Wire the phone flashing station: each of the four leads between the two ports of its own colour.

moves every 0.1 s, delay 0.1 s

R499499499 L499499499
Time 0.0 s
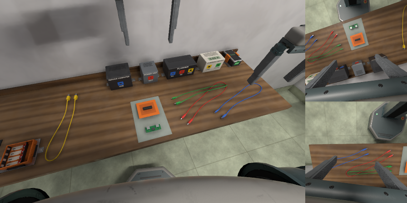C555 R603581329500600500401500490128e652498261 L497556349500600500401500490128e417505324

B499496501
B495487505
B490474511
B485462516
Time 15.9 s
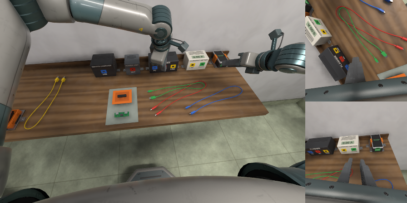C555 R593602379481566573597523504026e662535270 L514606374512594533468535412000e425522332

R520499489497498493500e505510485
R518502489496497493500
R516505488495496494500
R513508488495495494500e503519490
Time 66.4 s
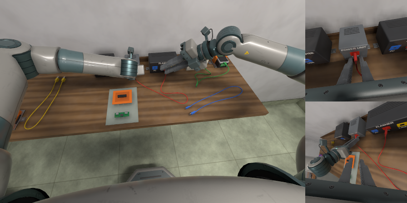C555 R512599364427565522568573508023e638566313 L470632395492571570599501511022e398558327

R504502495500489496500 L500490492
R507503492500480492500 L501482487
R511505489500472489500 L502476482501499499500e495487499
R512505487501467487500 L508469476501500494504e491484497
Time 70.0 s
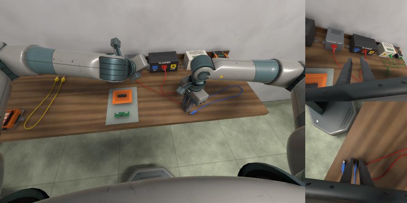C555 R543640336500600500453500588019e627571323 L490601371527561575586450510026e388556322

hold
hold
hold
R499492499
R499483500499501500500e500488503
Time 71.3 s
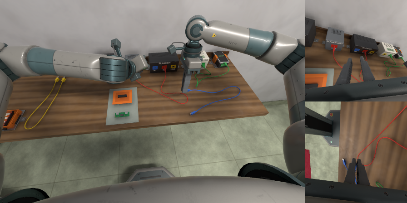C555 R538617349500596473500527596006e617560332 L490602371527561575586450510026e388557322

R488494531483535504500
R488497532483535505500
R487499532483535507500
R487501532484535509500 L502500499
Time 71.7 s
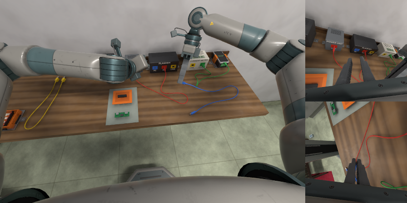C555 R533615360480588456536548580006e612562334 L490602371527561575586450510026e388557322

R487502531486536511500 L511503500
R488503531487536513500e510518491 L524508501
R488504531488536515500e514520488 L539512503
R488504532490535516500 L550516504
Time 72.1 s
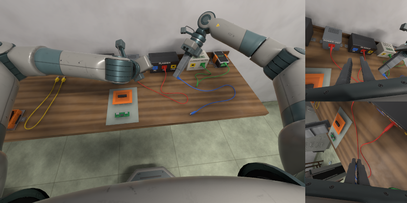C555 R529616371451575456557566549006e613568333 L495603372527561575586450510026e392558324

R488504532491536517500 L556518505e556516520
R488503531493535517500 L556518505500500499500e557515517
R489502528495531516500 L550516503
R490501522497525513500 L540512502
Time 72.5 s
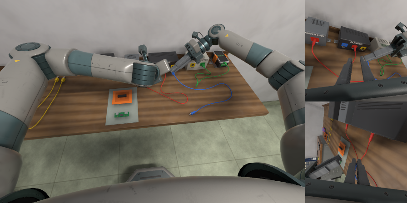C555 R525617383423559476556581517006e620575326 L514610374527561574586450510026e409563331

R493500513499516509500 L524506501
R496499505
L502500499500500500500
hold
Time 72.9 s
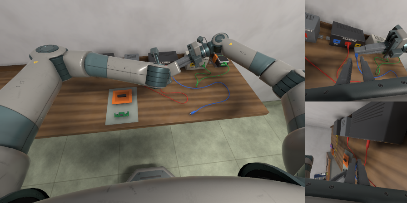C555 R523617388414550490549587506006e624580321 L522612375527561574586450510026e420566333

hold
hold
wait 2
R498499499 L498499499
hold
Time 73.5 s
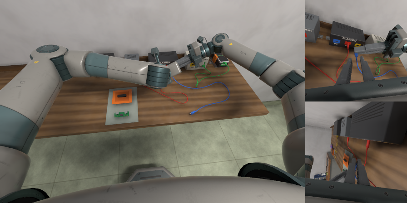C555 R523617388414550490549587506006e625581321 L522612375527561574586450510026e420566333

hold
R498498498
hold
hold
R499499499
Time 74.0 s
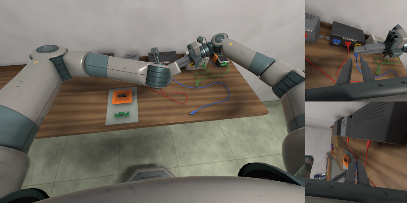C555 R522617387414550490549587506006e624581321 L522612375527561574586450510026e420566333

L500501501
L502505506
L504509511
L506512515e506505500
L506512515
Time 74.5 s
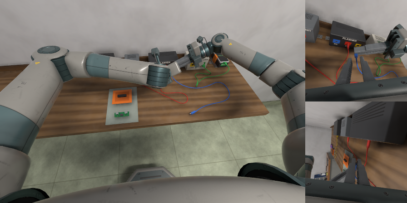C555 R522617388414550490549587506006e624581321 L523614377527561574586450510026e421567333

L504509512
L502506508
L501503504
L500501502500500500474
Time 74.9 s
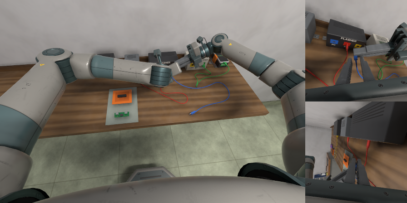C555 R522618388414550490549587506006e624581321 L525618381527561574586450510026e422569333

hold
hold
hold
R499499498500500500513
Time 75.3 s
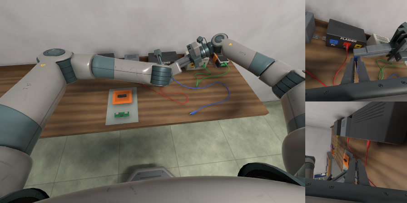C555 R522618388414550490550587506006e624581321 L525618382526562574586450510011e423569333

hold
hold
hold
R503496500
R509493501
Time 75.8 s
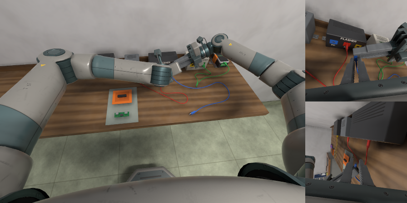C555 R522618387414550490549587506019e624581321 L525618382527562574586450510011e423569333

R518487501501501499500 L497501500500500502500
R525482499501502498500 L493503502500500505500
R530477490503505496500 L487506506499500509500
R532474476506509493500 L482509509499500512500
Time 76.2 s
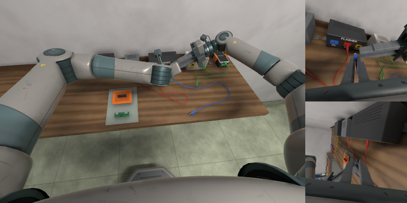C555 R528614388414551491550586506019e627578319 L524619383525562574587452511011e423569333

R532471464510513490500 L478512510498500515500
R531469456512514489500 L477513510498500516500e507486503
R527471456512513489500 L477513511498500517500e507486503
R522475461511511491500 L476513512498500517500e509487503
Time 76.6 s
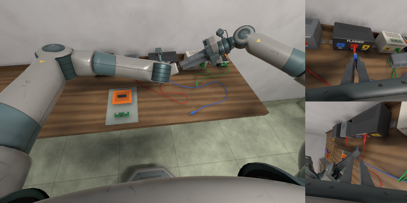C555 R539605378420559508560580507019e644568305 L518623386515567573594467511011e424565334

R515482472508508493500 L476513513498500516500e511489503
R508489485 L476514513498500516500e510493502
L478512512498500515500e511494502
L482510509499500513500
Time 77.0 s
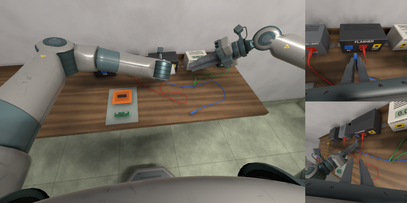C555 R545599368427565523568573508019e654560292 L510628391501570571598486512011e426561335

L487507506499500510500
hold
L496500500
hold
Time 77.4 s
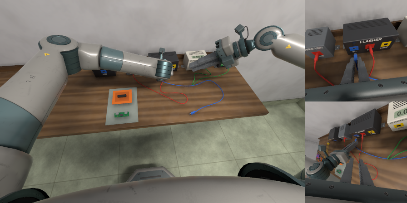C555 R546599368427565523568573508019e654560291 L505632394492571570599500512011e429560335

hold
hold
L499498503
L498497507499500500500
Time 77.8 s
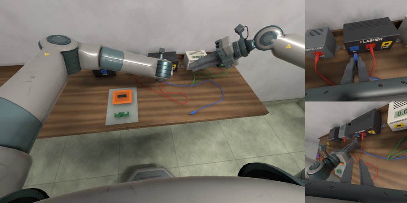C555 R546599368427565523568573508019e654560291 L505632394492571570599500512011e429560335

L498497509
L498498508
L498499506
L498499505
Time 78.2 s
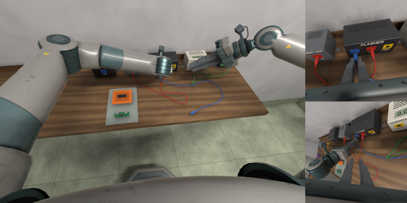C555 R546599368427565523568573508019e654560291 L504631397492572569599500512011e429559335

R499499498 L499499504
L499499504
L499499504
L498499507
